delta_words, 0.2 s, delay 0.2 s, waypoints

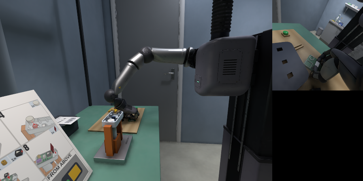R -37 321 715, 0 94 34, 100 0 1, 6, tips 14 25 90, 15 50 91, 6 37 61, -8 34 55. Base. Camera 329, -1 21 98, 100 4 0

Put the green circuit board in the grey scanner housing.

R close 6t501504499i501495499m500500496r500500496 B500500500
